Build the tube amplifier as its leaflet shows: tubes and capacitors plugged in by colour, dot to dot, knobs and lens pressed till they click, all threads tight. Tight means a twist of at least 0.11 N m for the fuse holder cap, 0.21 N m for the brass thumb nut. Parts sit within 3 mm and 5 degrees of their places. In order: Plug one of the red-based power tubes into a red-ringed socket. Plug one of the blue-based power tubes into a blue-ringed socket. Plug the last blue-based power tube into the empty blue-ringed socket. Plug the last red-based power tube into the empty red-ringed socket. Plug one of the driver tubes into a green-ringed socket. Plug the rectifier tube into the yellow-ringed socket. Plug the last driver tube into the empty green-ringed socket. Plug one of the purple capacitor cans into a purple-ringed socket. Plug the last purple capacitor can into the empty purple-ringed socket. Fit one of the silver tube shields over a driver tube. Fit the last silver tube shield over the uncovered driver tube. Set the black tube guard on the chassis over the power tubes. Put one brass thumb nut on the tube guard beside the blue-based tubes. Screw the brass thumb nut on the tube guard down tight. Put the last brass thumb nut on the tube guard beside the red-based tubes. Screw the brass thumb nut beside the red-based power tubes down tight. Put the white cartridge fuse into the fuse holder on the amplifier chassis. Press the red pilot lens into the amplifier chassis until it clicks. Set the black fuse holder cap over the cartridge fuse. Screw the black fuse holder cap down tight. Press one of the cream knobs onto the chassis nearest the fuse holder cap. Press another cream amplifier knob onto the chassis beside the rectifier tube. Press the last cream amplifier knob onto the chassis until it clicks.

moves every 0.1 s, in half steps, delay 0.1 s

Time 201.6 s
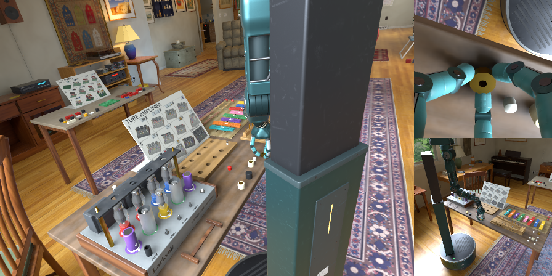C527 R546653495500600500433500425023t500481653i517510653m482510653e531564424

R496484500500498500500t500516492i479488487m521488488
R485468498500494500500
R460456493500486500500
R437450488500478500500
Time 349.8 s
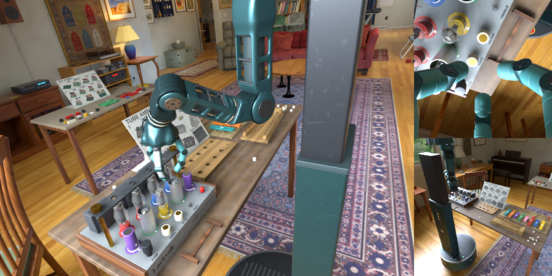C527 R460596394500600500580500440035t500474652i522513653m477513652e525564416

hold
B500500498
B500500494
B500500487
B500500480
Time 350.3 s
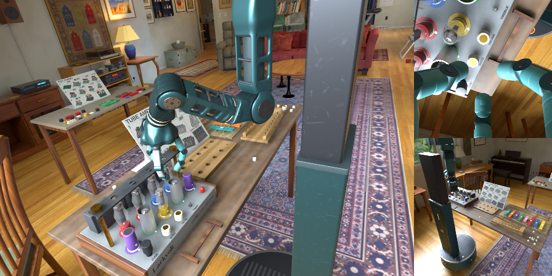C527 R460596395500600499579500439035t500474652i522513653m477513652e525564416

B500500473
B500500466
R501500503 B500500460
B500500454
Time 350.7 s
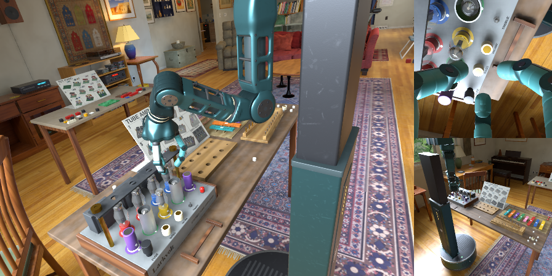C527 R459596402500600499574500432035t500474652i522513653m477513652e526564417

B500500449
B500500444
B500500439
B500500434
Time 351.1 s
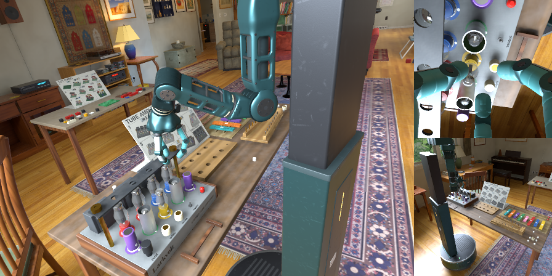C527 R460596415500600499562500422035t500474652i522513653m477513652e528564419

B500500429
B500500426
B500500423
B500500420
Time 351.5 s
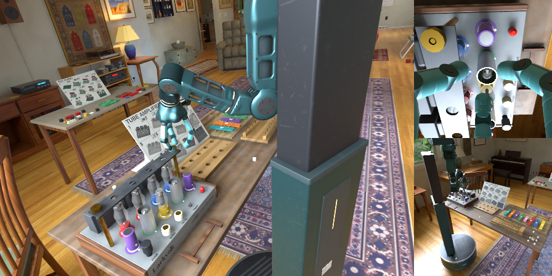C527 R464596433500600500544500410035t500474652i522513653m477513652e532564422

B500500418
B500500416
B500500415
B500500414
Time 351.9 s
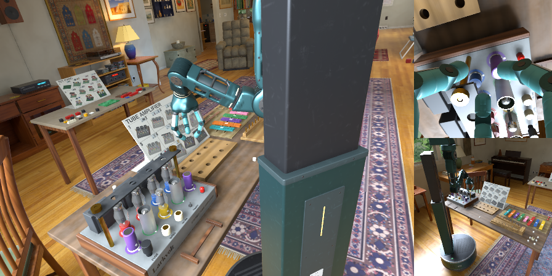C527 R473596451500600500520500402035t500474652i522513653m477513652e536564424

B500500414
B500500415
B500500416
B500500418
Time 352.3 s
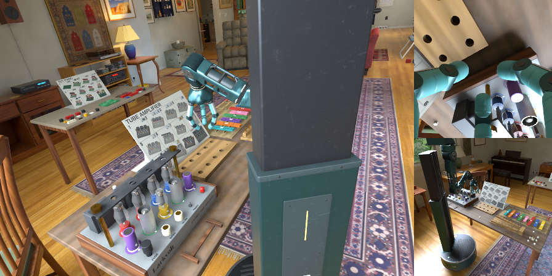C527 R487596467499600500495500400035t500474652i522513653m477513652e541564425

B500500420
B500500423
B500500426
B500500430
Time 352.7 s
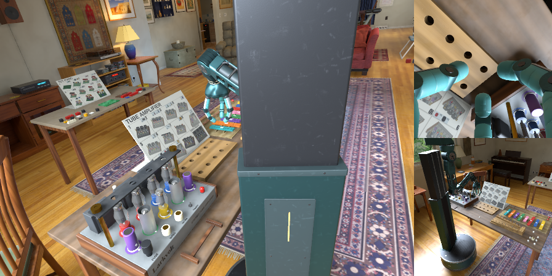C527 R503596479499600500471500404035t500474652i522513653m477513652e546564425

B500500435
B500500440
B500500445
B500500450
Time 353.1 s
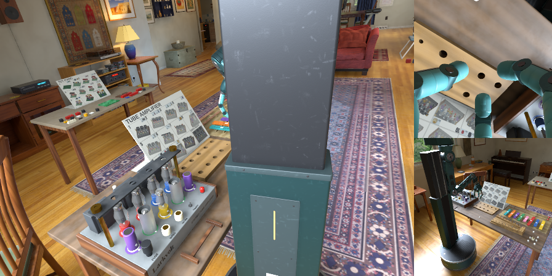C527 R518596485499600500453500412035t500474652i522513653m477513652e549564423

B500500456
B500500461
B500500468
B500500475
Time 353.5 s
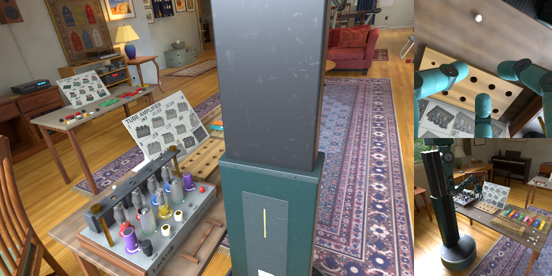C527 R528596487499600500442500418035t500474652i522513653m477513652e552564422

B500500482
B500500488
R497500501
hold
